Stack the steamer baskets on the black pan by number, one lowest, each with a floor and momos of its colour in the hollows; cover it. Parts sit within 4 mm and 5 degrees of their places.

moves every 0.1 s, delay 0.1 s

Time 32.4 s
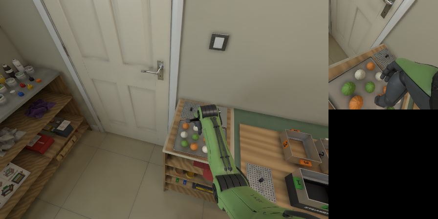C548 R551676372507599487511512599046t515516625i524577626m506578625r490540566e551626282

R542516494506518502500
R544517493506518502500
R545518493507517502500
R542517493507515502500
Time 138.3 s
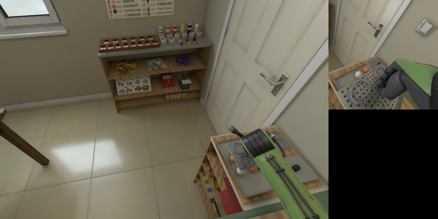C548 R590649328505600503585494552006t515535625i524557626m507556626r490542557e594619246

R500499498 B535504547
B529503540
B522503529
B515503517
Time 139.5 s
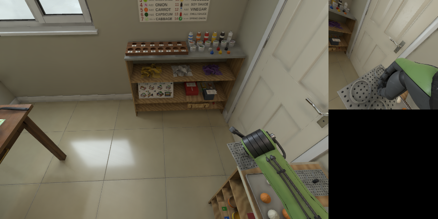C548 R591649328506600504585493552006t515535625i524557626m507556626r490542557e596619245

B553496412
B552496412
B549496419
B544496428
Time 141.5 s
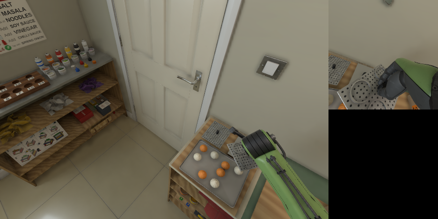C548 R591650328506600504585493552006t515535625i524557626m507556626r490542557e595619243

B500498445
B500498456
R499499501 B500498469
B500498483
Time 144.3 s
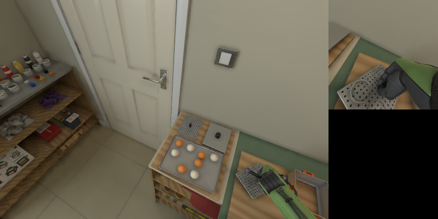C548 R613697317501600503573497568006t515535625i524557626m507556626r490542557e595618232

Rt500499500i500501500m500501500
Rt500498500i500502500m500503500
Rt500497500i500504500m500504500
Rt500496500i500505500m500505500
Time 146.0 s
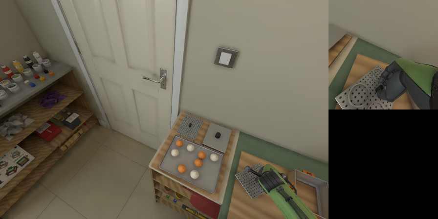C548 R613692317501600503581497559018t515530625i524564625m507564626r490540566e597617232

R500487500500507499500
R500492500500505500500
R500496500500503500500
R500499500
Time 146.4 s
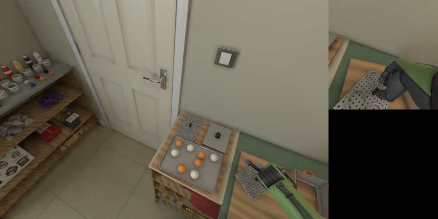C548 R613688317502600503585497552018t515530625i524564625m507564626r490540566e598616232

hold
hold
R496500500500498500500t500496499i500503500m500503499
R491500501499495500500t500488499i500512500m500512499
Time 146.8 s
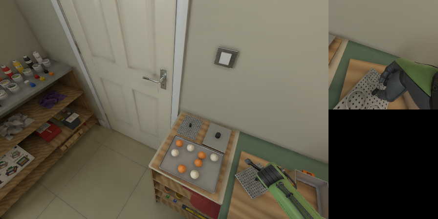C548 R612688317502600503585497553020t515529625i524564625m507565625r490540566e598616232

R483500501499490500500t500487500i500513501m500513500
R476499502499486500500i500509500
R470499502498483500500
R466499503498482500500
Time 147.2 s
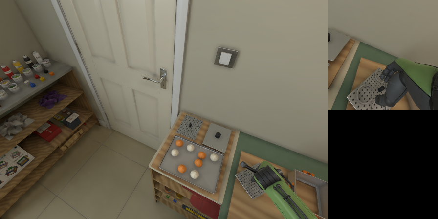C548 R602688318501600500571499570045t515517625i524577625m507577625r490540566e596617230

R463499503499481500500
R461499503499481500500
R460499503499481500500
R458499503499481499500
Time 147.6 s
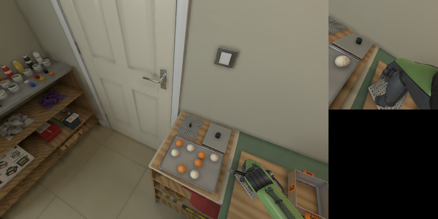C548 R588687319502600499553500585046t515516625i524577625m507577625r490540566e590622228

R455499502499481499500
R453499503500481499500
R450499503500481499500
R449500503500481499500
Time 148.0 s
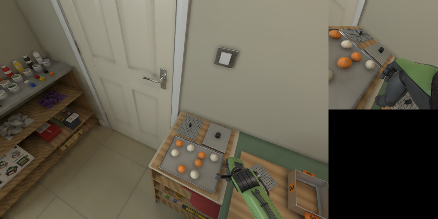C548 R566687321504600500524499597046t515516625i524577625m507577625r490540566e578628226

R447499503499481499500
R446499503499482499500
R448499503500483499500
R453499503500484499500
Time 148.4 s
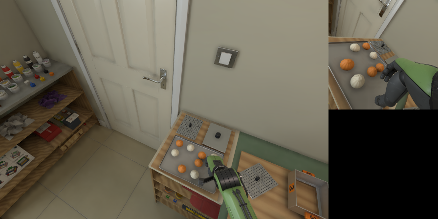C548 R548686322506600500501500600046t515516625i524577625m507577625r490540566e560635226

R465499502500488499500
R478500501500492499500
R489500500
hold
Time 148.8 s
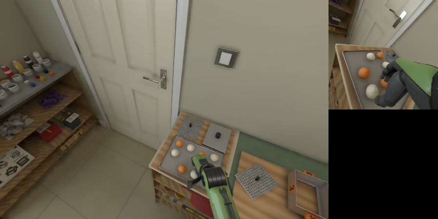C548 R537686323507600501488500599046t515516625i524577625m507577625r490540566e550637227

hold
hold
hold
R499507500
R500514500500500500500
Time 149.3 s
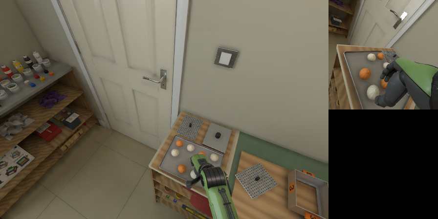C548 R537687323507600501488500599046t515516625i524577625m507577625r490540566e550637227

R500520500
R500523500500499500500
R499521500
R500516500
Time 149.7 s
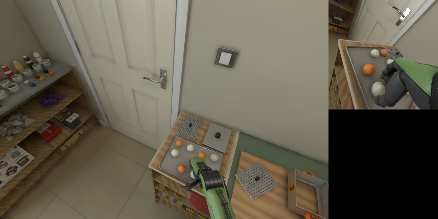C548 R537696323507600501487500599046t515516625i524577625m507577625r490540566e549637227

R500509500
hold
hold
R500500500t500506500i500496500m500496500
Rt500507500m500495500
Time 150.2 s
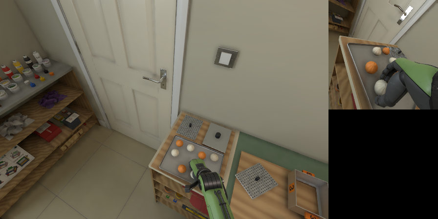C548 R537698323507600501487500599043t515518625i524576625m507576625r490540566e549637228

Ri500496500m500495500
Rt501500500i500496501m500499500
Ri500496500
Rt500503499i499500500m499498499
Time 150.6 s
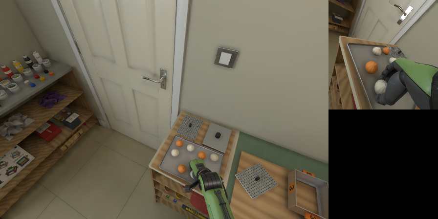C548 R537698323507600501487500599038t515520625i524572626m507574626r490540566e549637228

Rt500507499i499500499m499497499r500501498
Rr500500497
Rr500500497
Rt500504499i500498500r500501497
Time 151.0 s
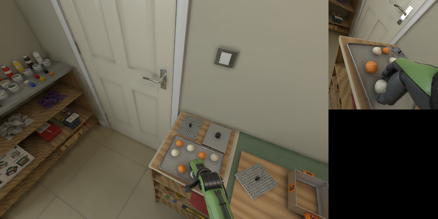C548 R537698323507600501487500599036t515522624i523573625m506573625r490540563e549637228

hold
R500499500t499504499
R500493500500501501500
R501486500500502501500
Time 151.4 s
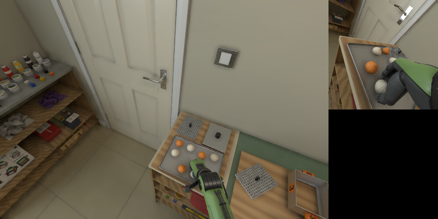C548 R537697323506600501488500599035t514523624i523572625m506573625r490541561e549637227

R502479499501503501500
R506476499501504502500
R519478499500507501500
R533484499499510499500
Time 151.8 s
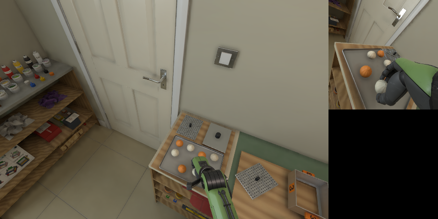C548 R543687323505600501497499600035t514523624i523572625m506573625r490541561e554636226

R547492499499513499500
R554498499499516499500
R558500499499518499500
R557500498499519499500
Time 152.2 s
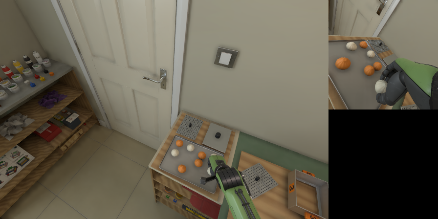C548 R561686322506600499517500599034t514523624i523572625m506573625r490541561e571631227

R555500498499520500500
R552500498499520500500
R549500499500520499500
R546500500500519499500
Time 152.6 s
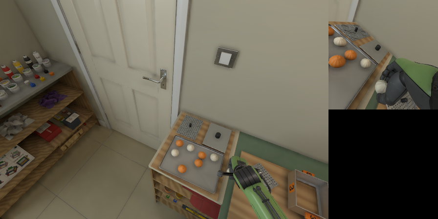C548 R583687321505600496544501590034t514523624i523572625m506573625r490541561e586625229

R542499500500519499500
R536499499501517499500
R526499499501513499500
R516499499500508499500
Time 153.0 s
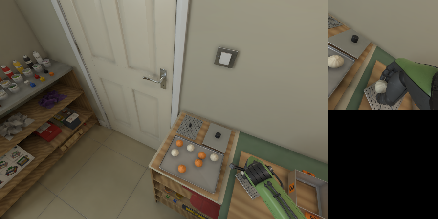C548 R598687320505600495564500577034t514523624i523572625m506573625r490541561e592621232

R508499500
hold
hold
hold
R499503500500499500500
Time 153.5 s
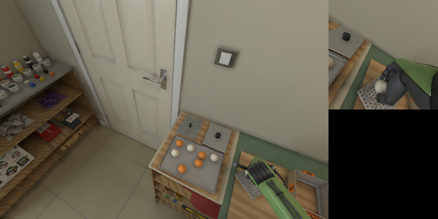C548 R600687320505600495566500575034t514523624i523572625m506573625r490541561e593620233

R499507500500497500500
R499512500500495500500
R499516500500493500500
R499517500500493500500
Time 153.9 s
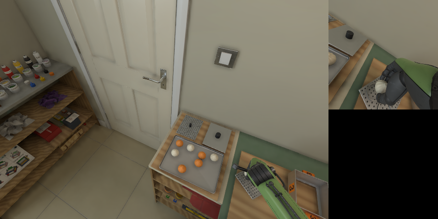C548 R600691320506600495561500579034t514523624i523572625m506573625r490541561e591621232

R500515500500494500500
R500512500501495500500
R499510500501496500500t500502500
Rt500501500i500499500m500499500
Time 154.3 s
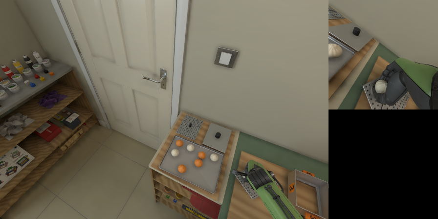C548 R599697320506600496555500584034t514523624i523572625m506573625r490541561e589623232

Rt500499500i500501500m500501500
R500500500t500498500i500503500m500503500
R500500500500500500500t500497500i500503500m500503500
Rt500498500
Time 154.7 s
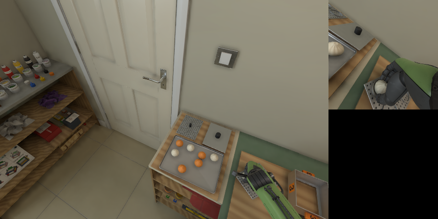C548 R599698320506600496554500584040t514520624i523575625m506576625r490541561e589623232

Rt500498500i500501500r500499502
Rt501498500r500499503
Rr500499504
hold
Rr500500502
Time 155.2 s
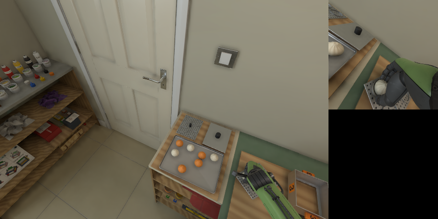C548 R599698320506600496554500584042t515519624i523575625m506576625r490540565e589623232

hold
hold
R500493500500499499500t500498500i500502500m500502500
R500486500500499498500
R499482500500499497500
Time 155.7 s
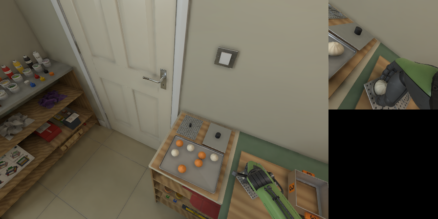C548 R600695321507600496554499584045t515517624i523577625m506577625r490540566e591622232

R498481500500498497500
R494482503500498498500
R488484507500497499500
R475488515501495500500
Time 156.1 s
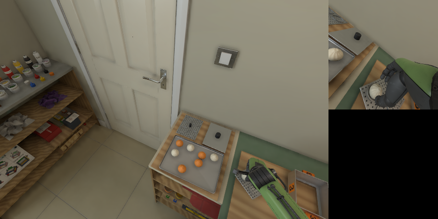C548 R597687322510599497551498586046t515517624i523577625m506578625r490540566e593620231

R463492523500492502500
R455497528500490502500
R452499529500488502500
R452501529499486502500
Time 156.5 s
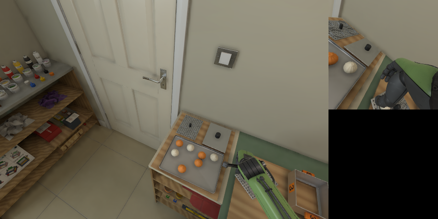C548 R583685331508600498541499591046t515517624i523577625m506578625r490540566e580629238

R452501529499485501500
R451501530500485501500
R451501530500485501500
R451501529500485500500
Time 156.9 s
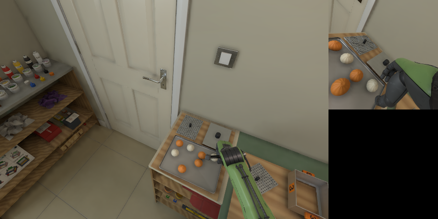C548 R560686345507600499518500598046t515517624i523577625m506578625r490540566e564635249

R452501529500485500500
R454500527500486500500
R459500525500488500500
R470500518500491500500
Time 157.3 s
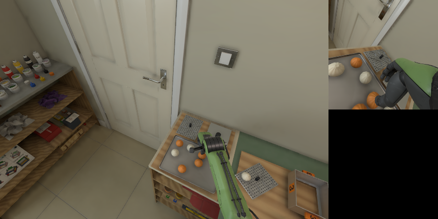C548 R542686357507600500497501600046t515517624i523577625m506578625r490540566e549635260

R480500511501494500500
R490500504
hold
R500500500
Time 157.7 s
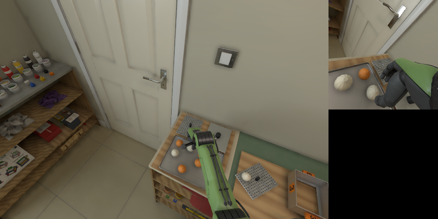C548 R536686360507600501492500600046t515517624i523577625m506578625r490540566e546635263

hold
R500501500
R500507500
R500514499
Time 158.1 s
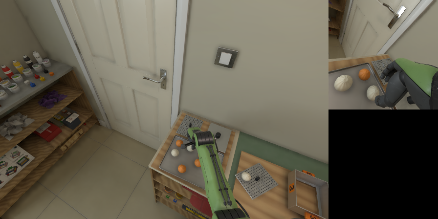C548 R537687360507600501492500600046t515517624i523577625m506578625r490540566e546635263

R500520499500500500500
R500523500500499500500
R500521500
R500516500
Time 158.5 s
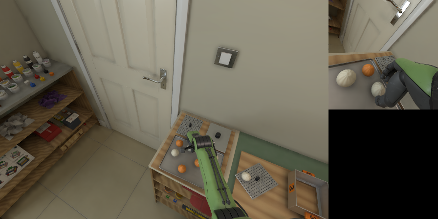C548 R537696360507600501491500600046t515517624i523577625m506578625r490540566e545635264

R500509500
hold
hold
Rt500504500i500496500m500496500
Rt500505500i500495500m500495500
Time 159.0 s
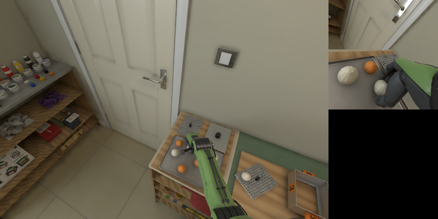C548 R536698360507600501491500600044t515517624i523576625m506577625r490540566e545635264

Rt500505500i500495500m500495500
Rt500504500i500495500m500495500
Rt500499500i501500500m500495500
Rt500503500i500499500m500499500r500500499
Rt501505499m500500499r500500497
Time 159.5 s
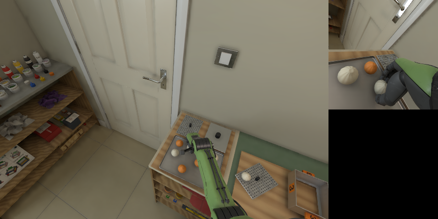C548 R536698360507600501491500600037t515519624i524572626m506571626r490540566e545635264

Rt501507499i499497499m500499499
Rt500505499r500500497
Rm500497500r500501498
Rr500501498
